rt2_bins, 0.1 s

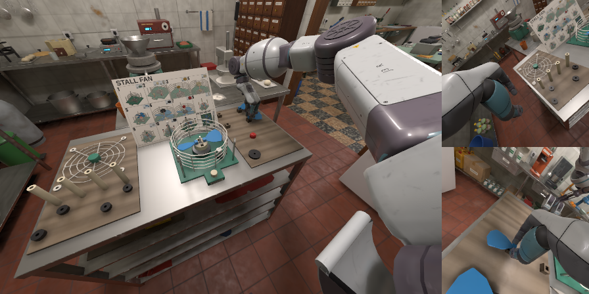R 730 -559 49, 0 1 -100, -99 14 0, 1, tips 21 42 153, 24 74 155, 9 53 84. L 620 439 283, 1 -1 -100, -93 38 -1, 18, tips 21 -31 153, 23 -84 155, 9 -54 93. Base. Head -33 45. Camera 226 -44 497, 60 -39 -70, -54 -84 0

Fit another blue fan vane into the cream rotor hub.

0 128 128 134 128 128 128 255 128 128 128 128 128 128 128 128 126 128 128 128 128 128 128 217 128 128 128 128 128 128 128 128 128 128 128 128 128 128
